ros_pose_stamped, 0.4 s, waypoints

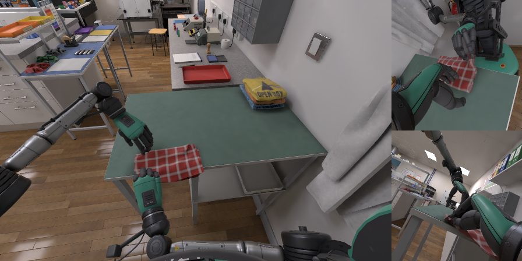R 369 140 931, 79 31 -54, 56 2 83, 0, tips 13 40 125, 23 48 125, 2 51 126, -13 47 122, -28 49 109. L 482 155 948, 0 0 -100, 63 78 0, 54, tips 15 -12 125, 21 -81 126, 4 -82 125, -12 -82 122, -28 -83 110. Base. Head -8 45. Camera 92 -11 1423, 68 -10 -72, -14 -99 0
right_pose: {position: {x: 0.3689, y: 0.1405, z: 0.9307}, orientation: {x: 0.559, y: 0.674, z: 0.422, w: 0.232}}
right_gripper: {position: 0.0000}
right_thumb: {thumb_x: 0.0127, thumb_y: 0.0396, thumb_z: 0.1250}
right_index: {index_x: 0.0229, index_y: 0.0481, index_z: 0.1250}
right_middle: {middle_x: 0.0024, middle_y: 0.0507, middle_z: 0.1264}
right_ring: {ring_x: -0.0129, ring_y: 0.0470, ring_z: 0.1216}
right_little: {little_x: -0.0277, little_y: 0.0488, little_z: 0.1094}
left_pose: {position: {x: 0.4820, y: 0.1554, z: 0.9477}, orientation: {x: -0.332, y: -0.943, z: 0.000, w: 0.001}}
left_gripper: {position: 0.0544}
left_thumb: {thumb_x: 0.0145, thumb_y: -0.0122, thumb_z: 0.1245}
left_index: {index_x: 0.0213, index_y: -0.0814, index_z: 0.1257}
left_middle: {middle_x: 0.0040, middle_y: -0.0818, middle_z: 0.1250}
left_ring: {ring_x: -0.0124, ring_y: -0.0818, ring_z: 0.1218}
left_little: {little_x: -0.0277, little_y: -0.0833, little_z: 0.1096}
base: {forward: 0.0000, left: 0.0000, turn_left: 0.000}
head: {pan: -0.140, tilt: 0.785}

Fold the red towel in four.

right_pose: {position: {x: 0.3690, y: 0.1404, z: 0.9308}, orientation: {x: 0.560, y: 0.674, z: 0.422, w: 0.232}}
right_thumb: {thumb_x: 0.0188, thumb_y: 0.0709, thumb_z: 0.1107}
right_index: {index_x: 0.0187, index_y: 0.0327, index_z: 0.1184}
right_middle: {middle_x: 0.0045, middle_y: 0.0404, middle_z: 0.1214}
right_ring: {ring_x: -0.0129, ring_y: 0.0469, ring_z: 0.1216}
right_little: {little_x: -0.0280, little_y: 0.0490, little_z: 0.1093}
left_pose: {position: {x: 0.4821, y: 0.1554, z: 0.9434}, orientation: {x: -0.331, y: -0.943, z: 0.000, w: 0.001}}
left_gripper: {position: 0.0540}
left_thumb: {thumb_x: 0.0146, thumb_y: -0.0122, thumb_z: 0.1245}
left_index: {index_x: 0.0213, index_y: -0.0816, index_z: 0.1257}
left_middle: {middle_x: 0.0039, middle_y: -0.0819, middle_z: 0.1250}
left_ring: {ring_x: -0.0124, ring_y: -0.0821, ring_z: 0.1218}
left_little: {little_x: -0.0276, little_y: -0.0834, little_z: 0.1096}
base: {forward: 0.0001, left: 0.0000, turn_left: 0.000}
